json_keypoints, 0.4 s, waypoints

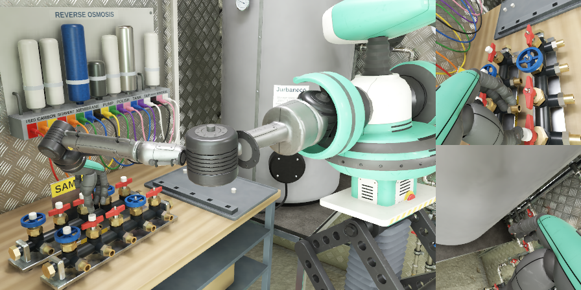R 265 -355 400, -1 0 -100, 88 -48 -1, 96, tips 15 -12 123, 21 106 124, 4 106 125, -13 107 122, -28 104 102. L 348 628 142, 0 0 -100, -71 71 0, 30, tips 15 -24 124, 24 -69 125, 6 -69 125, -10 -41 66, -22 -39 60. Base. Camera -539 911 597, 76 -56 -32, -59 -81 1
{"right": {"points": [266.0, -355.5, 520.1, 213.7, -327.4, 400.8, 315.7, -382.7, 399.4], "thumb": [15.0, -12.0, 123.1], "index": [21.1, 105.7, 124.2], "middle": [4.0, 106.3, 125.3], "ring": [-12.5, 106.7, 121.6], "little": [-28.2, 104.4, 102.2]}, "left": {"points": [348.2, 628.1, 262.3, 330.1, 645.7, 142.3, 365.6, 610.2, 142.2], "thumb": [15.2, -24.1, 124.2], "index": [23.6, -69.5, 125.3], "middle": [6.2, -69.2, 125.3], "ring": [-9.9, -40.7, 65.5], "little": [-21.6, -39.4, 59.5]}, "base": [0.0, 0.0, 0.000]}

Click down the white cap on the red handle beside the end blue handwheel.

{"right": {"points": [265.8, -355.3, 520.2, 213.5, -327.2, 400.9, 315.4, -382.4, 399.5]}, "left": {"points": [347.2, 628.0, 253.6, 329.2, 645.6, 133.6, 365.0, 609.9, 133.6], "thumb": [15.1, -23.5, 124.4], "index": [23.7, -69.6, 125.3], "middle": [7.0, -69.6, 125.2], "ring": [-9.9, -40.7, 65.6], "little": [-21.4, -39.5, 59.7]}, "base": [0.0, -0.1, 0.000]}
